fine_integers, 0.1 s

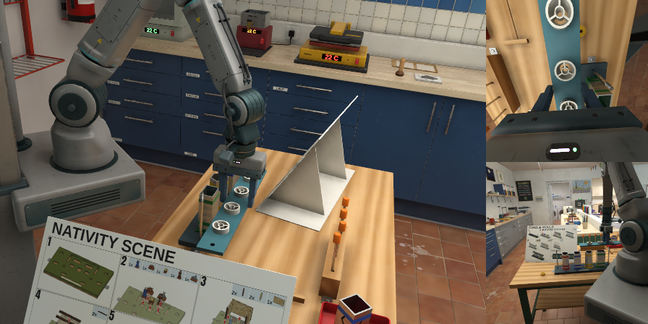R 303 -335 158, 1 -1 -100, -64 77 -1, 56. Base. Camera -243 -1072 714, 54 71 -45, 82 -57 8
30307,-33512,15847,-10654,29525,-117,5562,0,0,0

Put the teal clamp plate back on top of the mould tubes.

30992,-31001,17008,-10666,29522,-79,4476,0,1,0
